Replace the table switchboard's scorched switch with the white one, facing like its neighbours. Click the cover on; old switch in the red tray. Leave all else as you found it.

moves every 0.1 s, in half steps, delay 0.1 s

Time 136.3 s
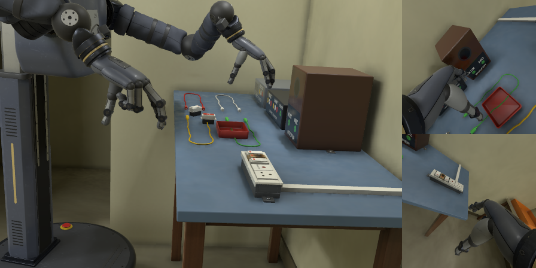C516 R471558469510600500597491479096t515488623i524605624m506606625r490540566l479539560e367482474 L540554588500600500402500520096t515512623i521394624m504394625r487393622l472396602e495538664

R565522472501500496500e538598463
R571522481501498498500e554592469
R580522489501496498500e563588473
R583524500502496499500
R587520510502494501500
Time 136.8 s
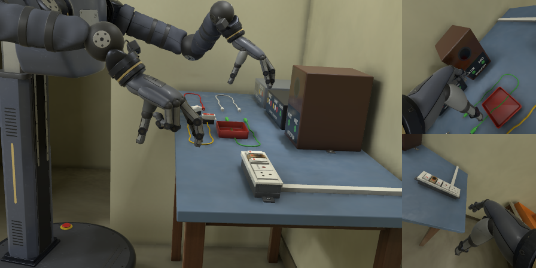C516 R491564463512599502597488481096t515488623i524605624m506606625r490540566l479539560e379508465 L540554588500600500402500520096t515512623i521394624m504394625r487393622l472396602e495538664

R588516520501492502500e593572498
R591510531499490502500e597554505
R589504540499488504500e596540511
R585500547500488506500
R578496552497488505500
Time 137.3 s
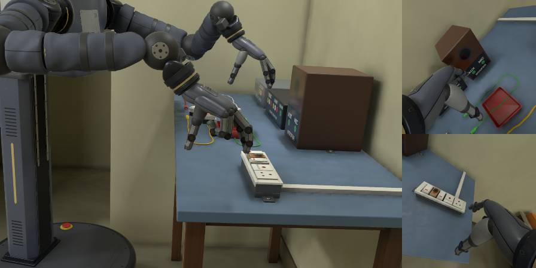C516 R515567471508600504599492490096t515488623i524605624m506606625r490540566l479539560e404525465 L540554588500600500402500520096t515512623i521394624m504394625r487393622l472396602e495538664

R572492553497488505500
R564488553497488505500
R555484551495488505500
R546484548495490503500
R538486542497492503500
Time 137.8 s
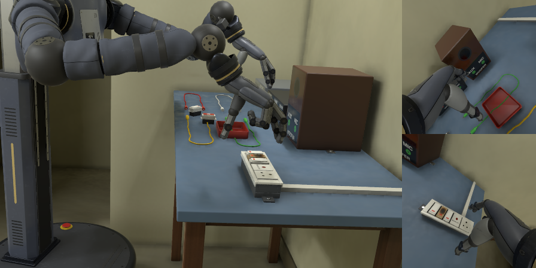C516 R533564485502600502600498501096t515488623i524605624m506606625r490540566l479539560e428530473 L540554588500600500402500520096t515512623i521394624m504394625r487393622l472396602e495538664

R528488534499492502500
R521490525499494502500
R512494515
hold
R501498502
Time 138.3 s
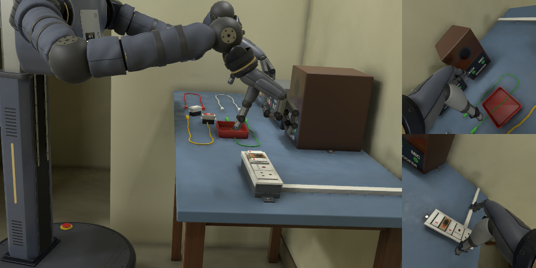C516 R539562492500600500600500506096t515488623i524605624m506606625r490540566l479539560e438530478 L540554588500600500402500520096t515512623i521394624m504394625r487393622l472396602e495538664

hold
hold
R500518500t500502501i500497501m500498500 L500492525
R500538500t500510501i500487501m500490500 L501486551
R498550501t500511501i500486501m500488500 L502480576
R498552501t500512501i500490500m500488500 L504474590
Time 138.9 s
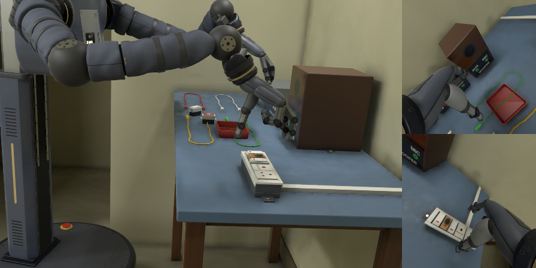C516 R539567492500600500600500506088t515495624i524596626m506600625r490540566l479539560e437531478 L541552595500600500402500520096t515512623i521394624m504394625r487393622l472396602e494538668

R498548501i500499500m500497500l500501499 L504470598
R500538500t501523500i499491501m500490500r500501498l501501498 L504472598
R500520500t500504500i500498500m500497500r500501500l500500499 L504472598
Rt501519498i499489499m500488498r500500498l500500499 L504472598e471480578
R500500500t499490499i501504499m500502500r500500501l500500501 L502472599e468480575
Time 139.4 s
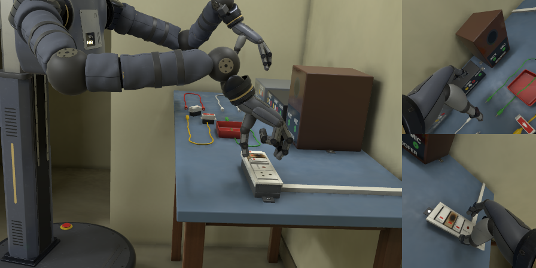C516 R539577492500600501600500506060t516512625i523586626m506588625r490541565l479539559e436536479 L542544622500600500402500520096t515512623i521394624m504394625r487393622l472396602e489536688

L502470599
L504472598
Ri500502500 L505472596
L502476586
L502480570
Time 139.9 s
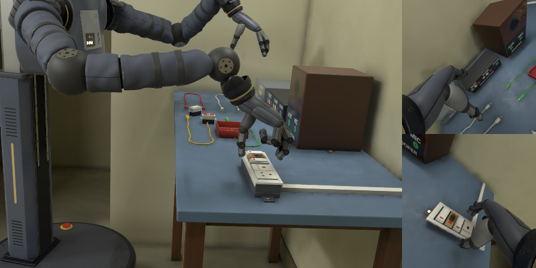C516 R539577492500600501600500506071t515504624i524590625m506589625r490541566l479539560e436536479 L543537648500600500402500520096t515512623i521394624m504394625r487393622l472396602e479532707

L502488539
L501496512
hold
hold
R502516499498498501500
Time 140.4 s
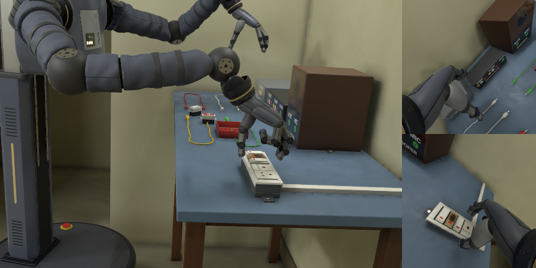C516 R539577492500600500600500506071t515504624i524590625m506589625r490541566l479539560e436536479 L543535656500600500402500520096t515512623i521394624m504394625r487393622l472396602e475530712

R501532498t500505500i500496500m500496500
R501534498t500506500i500495500m500495500
R502526499t500506500i500495500m500495500
R500516500t500505500i500495500m500495500
R498508501t500505500i500495500m500495500
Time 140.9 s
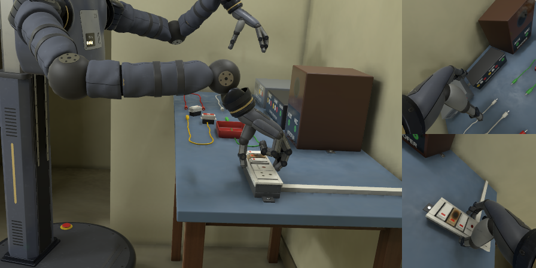C516 R539584492500600500600500507060t515510624i524584625m506584625r490541566l479539560e436538480 L543535656500600500402500520096t515512623i521394624m504394625r487393622l472396602e475530712

Rt500499500i500495500m500499500
R500502500t501508500m500496499
Rt502526496i499488499m500487497r500500497l500500498
Rt504542489i498480497m500480495
Rt504545486i498478496m500478494r500500497l501500497
Rt504546485i498475495m499476493r500500497
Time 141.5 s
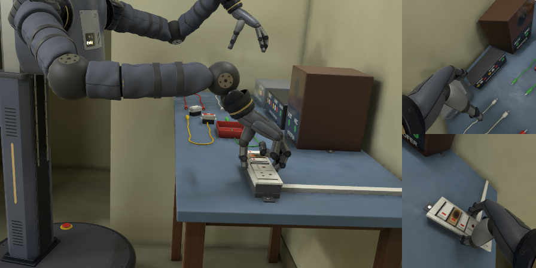C516 R539584492500600500600500507054t515513624i524582625m507582625r490540563l479539558e436539480 L543535656500600500402500520096t515512623i521394624m504394625r487393622l472396602e475530712

Rr500500497l501501498
Rr500500497l500500498
Rr500500497l500500498
L497502497
Rr500501497l500501498 L486508477
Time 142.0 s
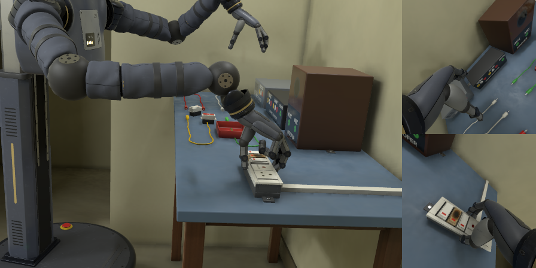C516 R539584492500600500600500507053t515513624i524581625m506581625r490540559l479540554e436539480 L543535656500600500402500520096t515512623i521394624m504394625r487393622l472396602e475530712

L470514456500498500500
R500498500 L455522433500496500500
R500496500r499501499l500501498 L445526418500494500500
R500492500 L441528412500494500500
R500488500 L441528412500496500500e529512455
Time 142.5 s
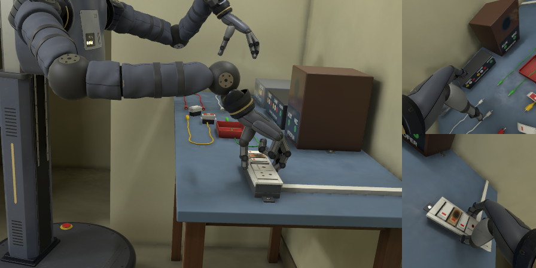C516 R539584492499600500600501507053t515513624i524581625m506581625r490542556l478541551e436539480 L532540640500600500401500516096t515512623i521394624m504394625r487393622l472396602e478533708

R500484500 L439528413500496500500e531490461
R500478500 L437526413498496501500e534472458
R500470500 L438526415498494501500e537466453
R498470501 L440526417e539462444
R498476501 L451526426501496502500e535464447
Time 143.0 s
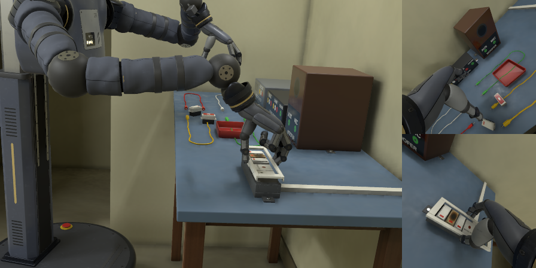C516 R539579492500600500600500507053t515513625i524581625m506581625r490542556l478541551e436537479 L515548616501600500401501512096t515512623i521394624m504394625r487393622l472396602e487530696

R500476500t505548482i498473494m500475492r500501499 L462520442e528464451
R500484500t506546483m500472491e501488496 L479510468e514476474
L492502492
R499496502
L501500502
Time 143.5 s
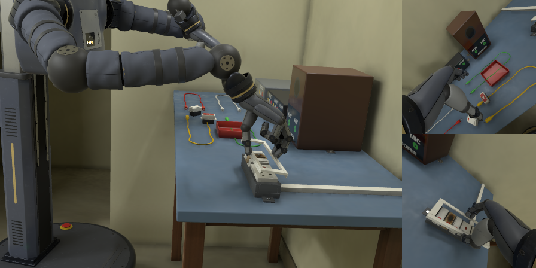C516 R539575492500600500600500507048t513517624i525578625m507581626r490543556l478542551e437535479 L508551605500600500401500510096t515512623i521394624m504394625r487393622l472396602e493523686

hold
Rt508545483
R499500498
R499500498
hold
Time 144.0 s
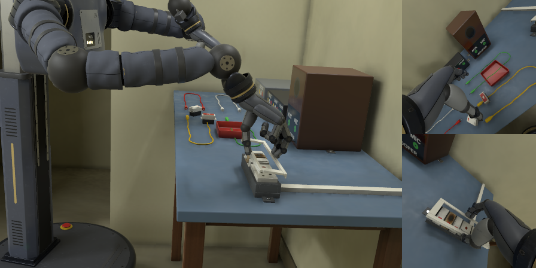C516 R539575492500600500600500507048t514517624i525578625m507581626r490543556l478542551e437535479 L509551605500600500401500510096t515512623i521394624m504394625r487393622l472396602e493523686

hold
R477500498499500496500t508541486i497477495m498474491
R449500497497502490500t507538488i497478495m498476492
R424498496496504486500t506536489i497479496m499477493
R412500495496504485500t505535490i498480496m499478493
R412508495496504485500t504534491i498481496m500479494
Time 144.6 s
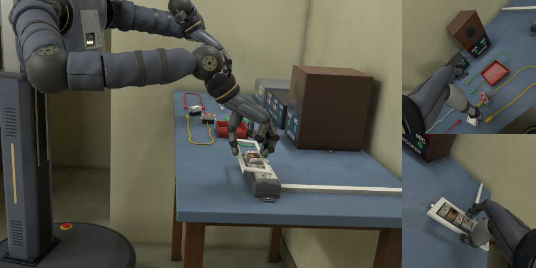C516 R530576491506600498600494506048t516516624i524579626m506581626r490543556l478542551e425535473 L509551605500600500401500510096t515512623i521394624m504394625r487393622l472396602e493523686

R423520498498504486500t504533491m500480494
R451538501500502492500t503532491i498482496
R477552500t503532492
R494552500
R499542498t502531492m500481494
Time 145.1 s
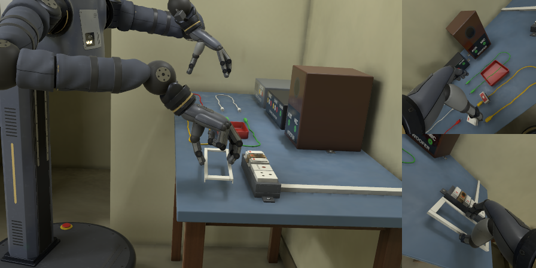C516 R513583490516599495599484503048t517516624i523579626m506580626r490543556l478542551e405533467 L508551605500600500401500510096t515512623i521394624m504394625r487393622l472396602e493523686

R500526500i499483497
Rt501524495i499487498m500486496
Rt501508499i500496499m500495499
Rt501499500i500501500m500501500
R500500500t501498500i500502500m500502500
Rt501497500i500504500m500504500
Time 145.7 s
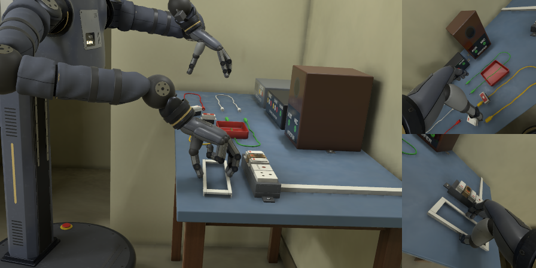C516 R513589490516599495599484503050t516515624i524579625m506581626r490543556l478542551e406535467 L509551605500600500401500510096t515512623i521394624m504394625r487393622l472396602e493523686

Rt500496500i500504500m500504500
Rt499486500i500511500m500511500r500499504l500499504
Rt498485499i500508500m500508499l500499503
Rt498487499m500504499r500498506l501498505
Rt499492499r500499503l500500503
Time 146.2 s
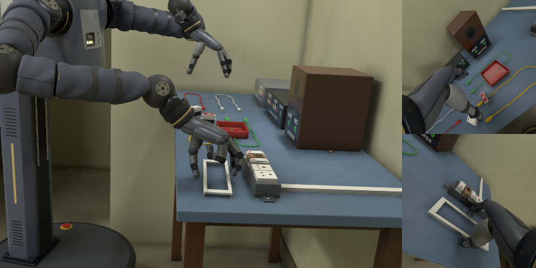C516 R513589490516599495599484503072t516504624i524590626m506591626r490542559l478541553e406535467 L509551605500600500401500510096t515512623i521394624m504394625r487393622l472396602e493523686

R500500500t499496500l500500503
R500480500r500500502l500500503
R500460500501496502500t499500500l500500502
R500460500500486506500t500505501r500500502l501500501
R502470499501476510500t501506501r500500502l501500501
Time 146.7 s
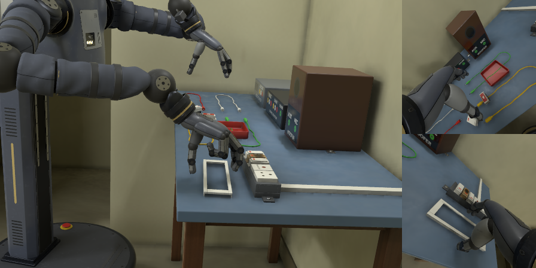C516 R513585490515599496599485504079t514497624i524590626m506591625r490541563l478540558e406533467 L509551605500600500401500510096t515512623i521394624m504394625r487393622l472396602e493523686

R503476497502472514500r500500502
R502478499502472514500l500499501
R502478501502470514500
R502478499502472514500
R502486499502484508500
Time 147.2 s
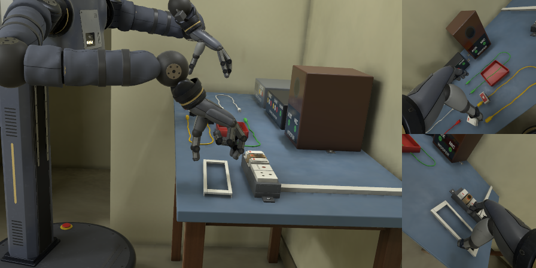C516 R513578490503600499596497529073t515503625i524590626m506591625r490540566l478539560e411531467 L509551605500600500401500510096t515512623i521394624m504394625r487393622l472396602e493523686

R500496500501494502500
hold
hold
L500500500
hold
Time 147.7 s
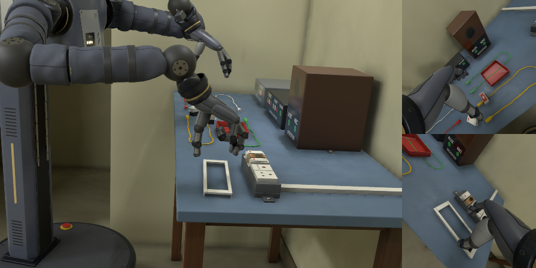C516 R513576490500600500593500537073t515503625i524590626m506591625r490540566l478539560e413531468 L509551605500600500401500510096t515512623i521394624m504394625r487393622l472396602e493523686

R501498502e499492498
hold
hold
R500500500
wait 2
B503500495
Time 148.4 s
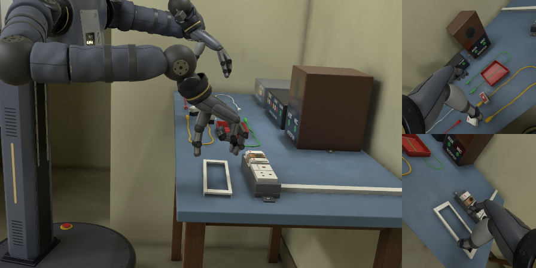C516 R513576490500600500593500536073t515503625i524590626m506591625r490540566l478539560e413530468 L509551605500600500401500510096t515512623i521394624m504394625r487393622l472396602e493523686

B512500482
B525499464
R503504495 L505502495 B536498449
R504506493 L506504492 B541498441
R501504496 B542498441
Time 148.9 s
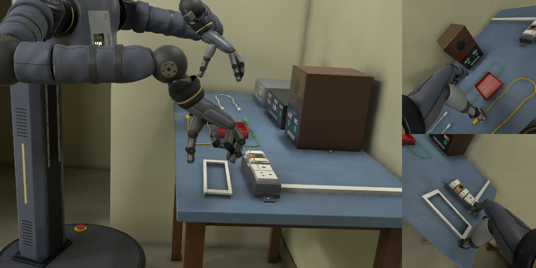C516 R510576473500600500597500525073t515503625i524590626m506591625r490540566l478539560e409530464 L519551588500600500403500522096t515512623i521394624m504394625r487393622l472396602e510523673

B538498445
B530499456
B518499474
R499496504
R500494506 L496496507
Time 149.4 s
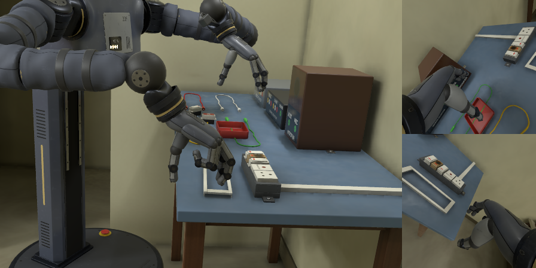C516 R503577450500600500600500509073t515503625i524590626m506591625r490540566l478539560e401530457 L531551562500600501407499537096t515512623i521394624m504394625r487393622l472396602e538523645

hold
L501500502
hold
hold
hold
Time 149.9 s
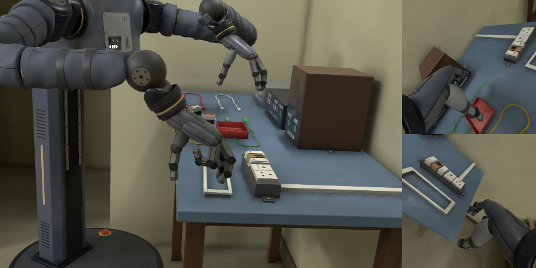C516 R503576451500600500600500509073t515503625i524590626m506591625r490540566l478539560e401530457 L530551563500600500407500537096t515512623i521394624m504394625r487393622l472396602e537523645

hold
hold
hold
hold
Li501500500r500505501
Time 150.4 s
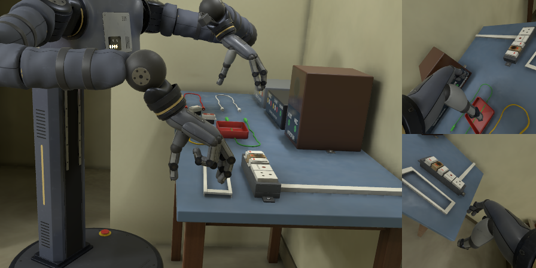C516 R503576451500600500600500509073t515503625i524590626m506591625r490540566l478539560e401530457 L530551563500600500407500537096t515512623i521394624m504394625r487393622l472396602e537523645

Lm501500500r500528499l501515506
Li502500500m502500500r501560477l505546502
Lr502557452l507562477
Lr505530449l506544454
Ll504516459
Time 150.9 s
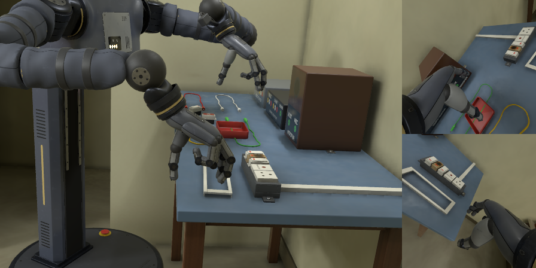C516 R503576451500600500600500509073t515503625i524590626m506591625r490540566l478539560e401530457 L530551563500600500407500537096t515512623i523395624m506394625r490459585l477456592e537523645

Lr500500490l501501482
hold
L502502491500498500500t500494501i500510501m500507500r500500499l500499497e502494491
L502510470500494500500t500488501i500515501m500512500e505478472
L506518447500488500500t500488501i501513500m500512500e507462448
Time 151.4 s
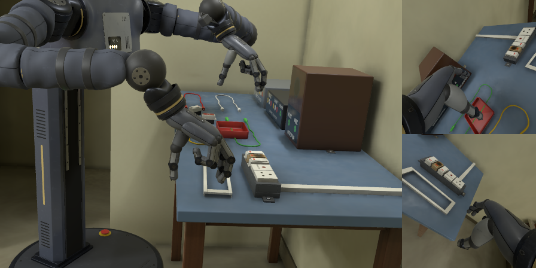C516 R503576451500600500600500509073t515503625i524590626m506591625r490540566l478539560e401530457 L531552562500600500407500536093t515508624i523402625m506398625r490460567l478461561e538523644

L510526423500484500500t500487500i501511500m500512500e502474423
L513530410500480500500t500488500i500505500m500512500e495498406
L512534406500480500500t500495500i500505500m500506500
L512534406499480498500t500495500i500504500m500505500
L511532404498480499500t500492500i500504500m500503500r500500499
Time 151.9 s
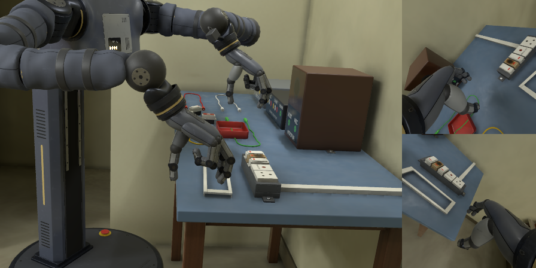C516 R503576451500600500600500509073t515503625i524590626m506591625r490540566l478539560e401531457 L533559539499600501402499520061t515492624i524416625m506415625r490460566l478461560e537519623

L512534406498480499500t500499500i500502500m500502500r500500499
L512534406499480498500t500492499i500505499m500505499
L512534406500478500500t500501500i500499500m500501500r500500501e451496403
L512536406498478501500i500499500e443486403
L511536418498482499500e442492414
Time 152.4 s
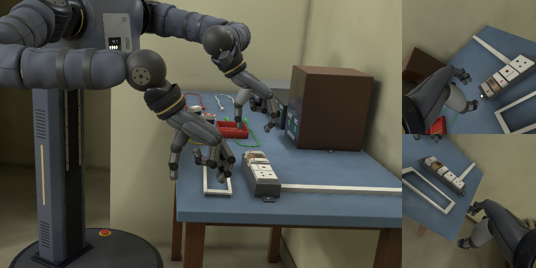C516 R503576451500600500600500509073t515503625i524590626m506591625r490540566l478539560e401531457 L537569513499600501400499500051t515486624i524419625m506419625r490460566l478461559e527522596

L508538444498488499500e453508440
L504534470e470516467
L503520489e487514489
Le498508501
hold
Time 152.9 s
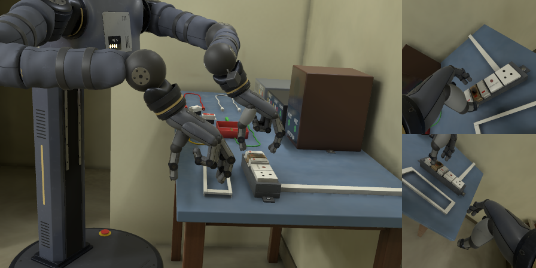C516 R503576451500600500600500509073t515503625i524590626m506591625r490540566l478539560e401530457 L538576503500600500400500493054t515488624i524419625m506419625r490460566l478461559e516523582

hold
L500512500
L501526502t500496500i500504500m500504500
L501528502t500495500i500505500m500505500
L501522502t500495500i500505500m501505500
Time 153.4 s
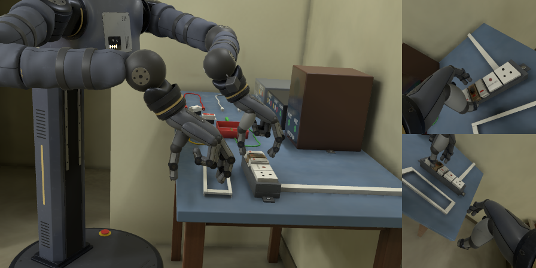C516 R503576451500600500600500509073t515503625i524590626m506591625r490540566l478539560e401530457 L538580503500600500400500493050t515486624i524421625m506421625r490460566l478461559e516525582

L500514500t500496500i500505500m501505500
L500508500t500496500i500505500m500505500
Lt499500500i500504500m500505500
Lt500492499m500504499r500500499
Lt502474494i499511498m499511496r500500497l501500498
Lt504459486i498519495m499518493
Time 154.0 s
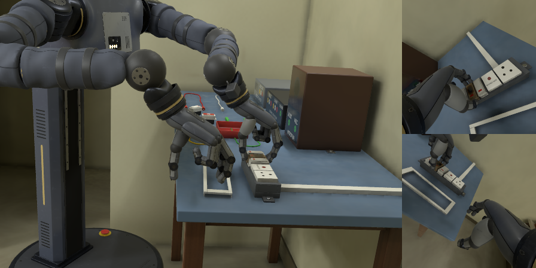C516 R503576451500600500600500509073t515503625i524590626m506591625r490540566l478539560e401530457 L539583503500600500400500493041t515482625i524426625m507426626r490460566l478461559e515527582

Lt505457483i498521494m499521492r500500497l501499497
Lt505457482i497523493m499524490r500500497
Lt505457482r500500497l501500498
Lm499525490r500500497l500500498
Lr500500497l500500498
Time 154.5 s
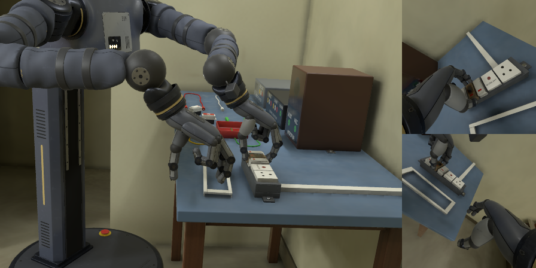C516 R503576451500600500600500509073t515503625i524590626m506591625r490540566l478539560e401530457 L539583503500600500400500493038t515479624i523427625m506426625r490460562l479460556e515527582

hold
L500502500500500500500r500499497l500499498
L500500500
L500498500
L500494500i498524493r500499499l500499498
L501488502
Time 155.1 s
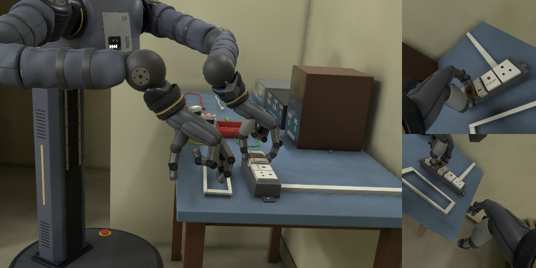C516 R503576451500600500600500509073t515503625i524590626m506591625r490540566l478539560e401530457 L539583503500600500400500493038t515479624i523427625m506426626r490459557l478459552e515527582

L501482502
L500472500r499499499
L498460501
L498454501
L499464502e506474498
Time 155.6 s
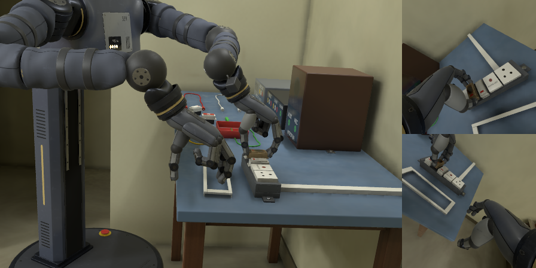C516 R503576451500600500600500510073t515503625i524590626m506591625r490540566l478539560e401530457 L539578503500600500400500493037t515479624i523427625m506427625r490458556l478458551e516524582

L500480500
hold
L501500502
hold
L499500504500502500500t504459484i498522494m500521492r500499500
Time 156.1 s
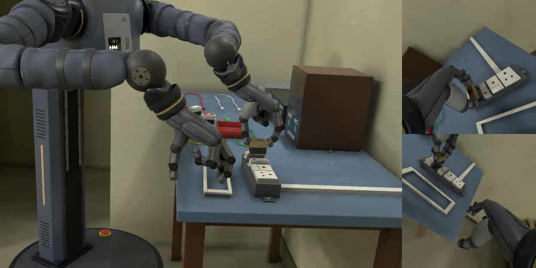C516 R503576451500600500600500509073t515503625i524590626m506591625r490540566l478539560e401531457 L538573503500600500400500493037t515479624i523427625m506427625r490458556l478458551e517521582

L499500525500512500500t503462486i499520495m500520493
L495500551500524500500t503465487i499519495m500518493
L493498581500536500500t502467489i498518496m499518494
L490498600500546500500t502468490i498517496m499517494
L490498608501550502500t502468490i498516496m499516494
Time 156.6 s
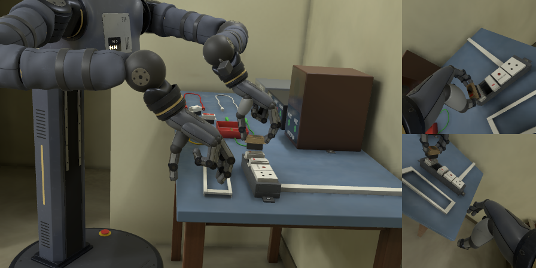C516 R503576451500600500600500509073t515503625i524590626m506591625r490540566l478539560e401531457 L537573513501600500401501510038t515480624i524427625m507427625r490457556l478458551e527521596

L487498607502552501500t502469491e548488638
L485498607502552501500t503470491m499516495
L485496607501550502500
L487498607501550502500
L489498606500552500500i498515496m499515495e491486645
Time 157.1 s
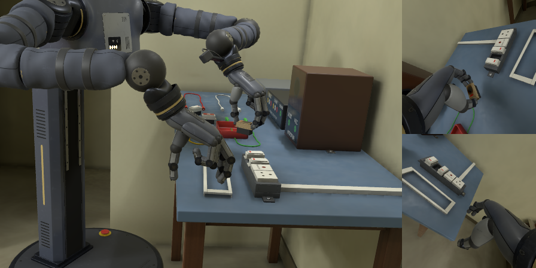C516 R503576451500600500600500509073t515503625i524590626m506591625r490540566l478539560e401530457 L534572542500600500416501555038t515480624i524427625m506427625r490457556l478458551e538520634

L489498606500552500500
L489496606501550502500t503470491
L487498607502550501500
L488500603502550501500
L492512579501538502500
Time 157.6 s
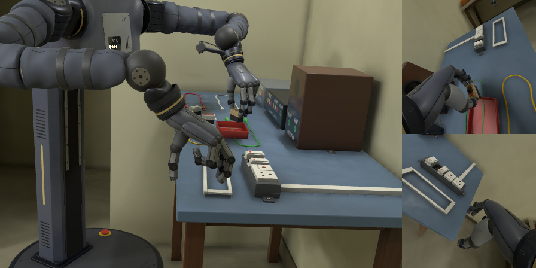C516 R503576451500600500600500510073t515503625i524590626m506591625r490540566l478539560e401530457 L531571572501600500452500587038t515480624i523427625m506427625r490457556l478458551e530517673

L495522551498524501500
L499518525500512500500
hold
hold
hold
